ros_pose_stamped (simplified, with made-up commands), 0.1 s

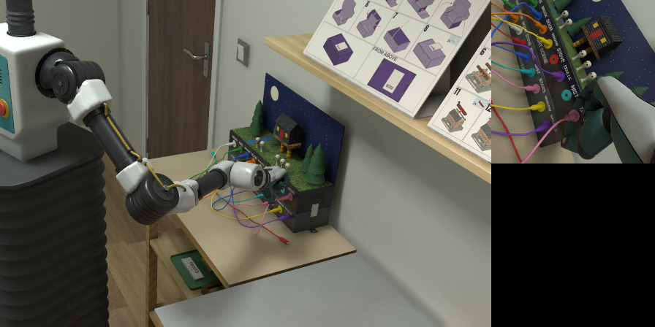R 480 -488 126, 45 -23 -87, 87 36 35, 11, tips 17 29 106, 17 66 108, 6 44 74, -10 40 66, -21 39 60. Base. Camera -877 -1298 1067, 73 50 -47, 60 -80 8
pose: {position: {x: 0.4796, y: -0.4879, z: 0.1262}, orientation: {x: 0.566, y: 0.783, z: 0.039, w: 0.256}}
gripper: {position: 0.0111}
thumb: {thumb_x: 0.0174, thumb_y: 0.0287, thumb_z: 0.1060}
index: {index_x: 0.0174, index_y: 0.0659, index_z: 0.1080}
middle: {middle_x: 0.0065, middle_y: 0.0436, middle_z: 0.0741}
ring: {ring_x: -0.0098, ring_y: 0.0401, ring_z: 0.0661}
little: {little_x: -0.0215, little_y: 0.0394, little_z: 0.0595}
base: {forward: 0.0000, left: 0.0000, turn_left: 0.000}

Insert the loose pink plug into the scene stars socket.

pose: {position: {x: 0.4748, y: -0.4864, z: 0.1297}, orientation: {x: 0.655, y: 0.709, z: 0.066, w: 0.251}}
gripper: {position: 0.0112}
thumb: {thumb_x: 0.0173, thumb_y: 0.0286, thumb_z: 0.1060}
index: {index_x: 0.0176, index_y: 0.0664, index_z: 0.1085}
middle: {middle_x: 0.0057, middle_y: 0.0439, middle_z: 0.0739}
ring: {ring_x: -0.0099, ring_y: 0.0401, ring_z: 0.0658}
little: {little_x: -0.0209, little_y: 0.0393, little_z: 0.0589}
base: {forward: -0.0001, left: -0.0002, turn_left: 0.000}
